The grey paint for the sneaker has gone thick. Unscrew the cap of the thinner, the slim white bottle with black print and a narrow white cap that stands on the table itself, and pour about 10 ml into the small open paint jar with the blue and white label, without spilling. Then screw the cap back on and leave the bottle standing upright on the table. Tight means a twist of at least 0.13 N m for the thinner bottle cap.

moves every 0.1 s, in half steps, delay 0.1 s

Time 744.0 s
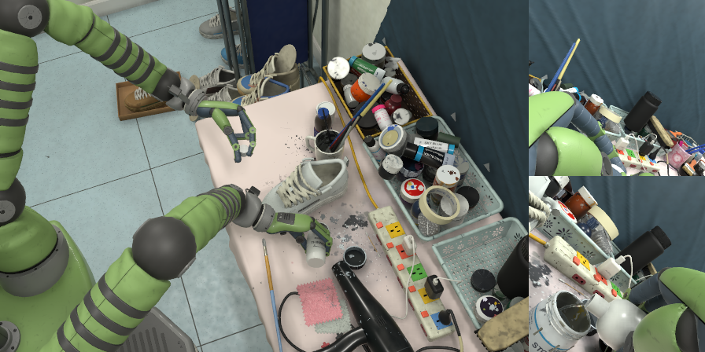C558 R507830399537588471592461499014t512532648i525564643m506557642e444720353 L468784442534538414406510467003t516470648i515442645m507463568e371692467

R499504504543500495500
R499504508545500495500
R501504508545500495500
R501504506543500495500
R499504504543500495500
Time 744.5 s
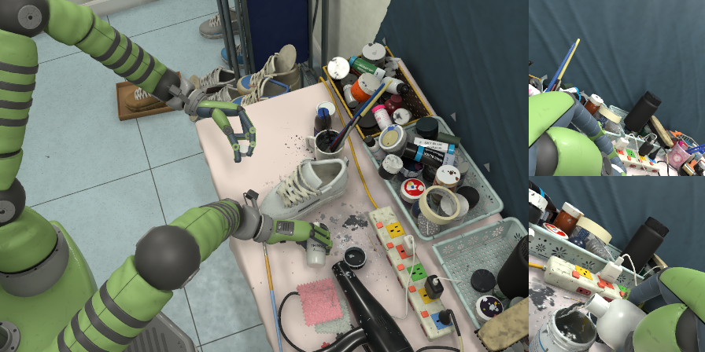C558 R507832403540591498591460487014t512532648i525564643m506557642e447717347 L468784442534538414406510467003t516470648i515442645m507463568e371692467

R498502500539500496500e523504471
R499504496533500497500
hold
hold
hold
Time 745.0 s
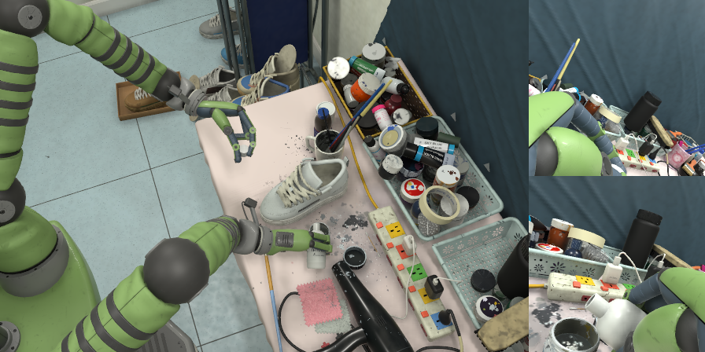C558 R507833404542589517590461479014t512532648i525564643m506557642e450718343 L468784442534538414406510467003t516470648i515442645m507463568e371692467

hold
hold
hold
hold
R501498496
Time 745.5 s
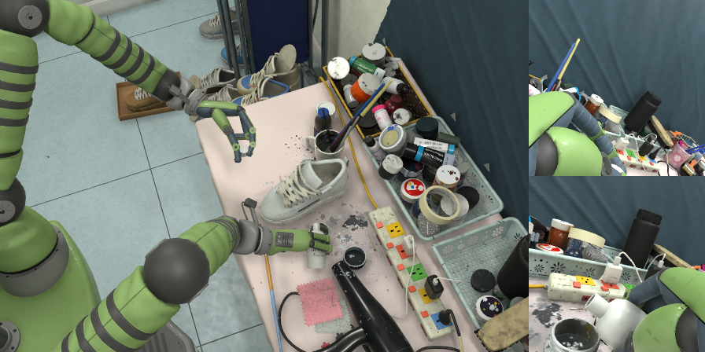C558 R507833404542589517590461479014t512532648i525564643m506557642e450718342 L468784442534538414406510467003t516470648i515442645m507463568e371692467

hold
hold
hold
hold
Li503531485m500501498
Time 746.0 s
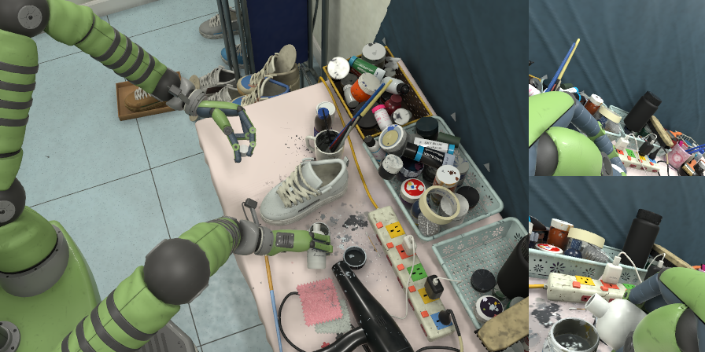C558 R508833404542589517590461479014t512532648i525564643m506557642e450718342 L468784442534538414406510467003t516470648i515442645m507463568e371692467

hold
hold
hold
Lt501478497i499533483
R498496498502500498500 Lt502482498i498529485
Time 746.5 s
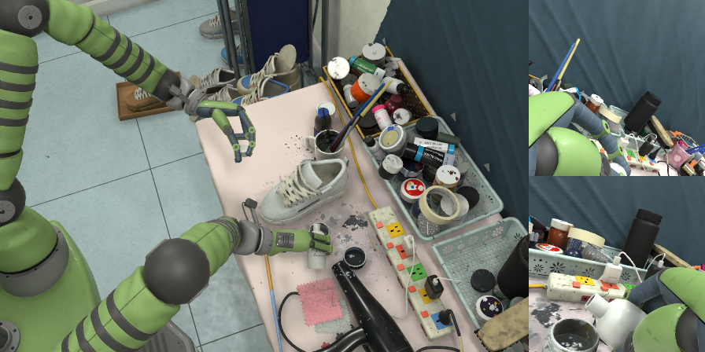C558 R508833404542589517590461479014t512532648i525564643m506557642e450718342 L468784442534538414406510467002t514469648i518443645m506463568e371692467

R498492498506500499500 Lt502491499i498522490m501500497
R499488496512500498500 Lt502499499i498515493
R499478494521500497500
R499470492529500496500 Lt501495500i500514494
R497458491537500496500 Li502513495m500501498
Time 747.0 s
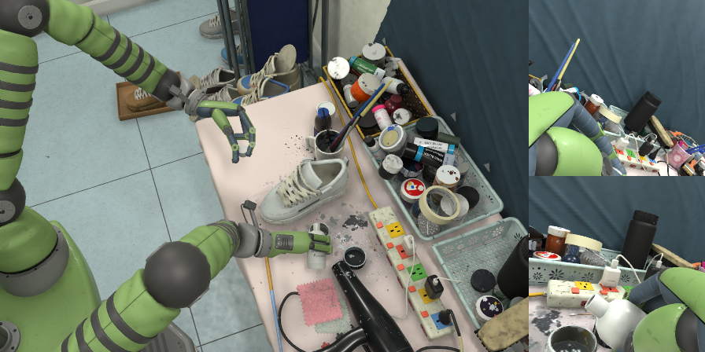C558 R508829403544585528589463474014t512532648i525564643m506557642e451716339 L468784442534538414406510468008t517476647i515444644m507463567e371692467

R497454491543498497500
R497454491545494497500
R496458489545488497500
R491464491543480497500
R489470490541474498500 L501498496
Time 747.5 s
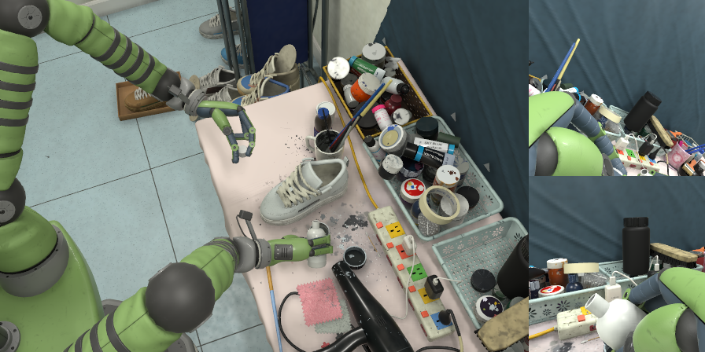C558 R507819404543570557590470470014t512532648i525564643m506557642e454712327 L468784442534538414406510468007t517476648i516444644m506464567e371692467

R487476490538470500500 L504498488
R487480490536468504500 L512498478500502500500
R483482489532464505500 L520498463500504500500
R483482491530462505500 L528498450500506500500
R481486491527460506500 L536498435500508500500
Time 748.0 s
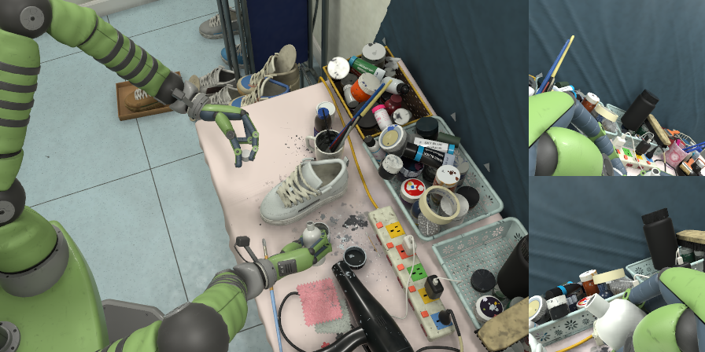C558 R503815404526555579596477485014t512532648i525564643m506557642e460714310 L471784437532538413405510469007t517476648i516444644m506464567e374693466

R481486491527460506500 L544498424500510500500e543508482
R479488491527460508500 L550498415500512500500e550510479
R477488490525460510500 L550498411500512500500e552514478
R477488492524460512500 L551498409500512498500
R475488492522458512500 L553498409500512498500
